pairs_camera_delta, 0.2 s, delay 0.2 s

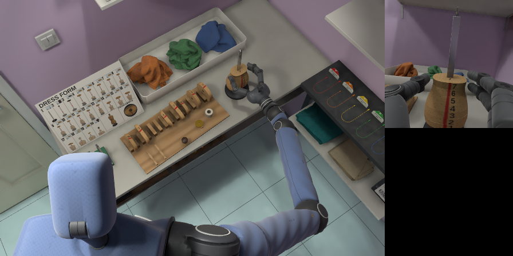R 230 -257 1794, -54 -75 38, 84 -52 16, 85, tips 0 -54 176, 15 51 178, -15 55 178. Base. Camera 1668, -5 -45 -89

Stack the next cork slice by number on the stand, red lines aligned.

position x=+1 y=+40 z=-55 rotation rx=-2.7 ry=+6.0 rz=-11.5 grip=+38 thumb thumb_x=+0 thumb_y=-20 thumb_z=+0 index index_x=+0 index_y=+21 index_z=+0 middle middle_x=+0 middle_y=+17 middle_z=+0 | base forward=+0 left=+0 turn_left=+0.1
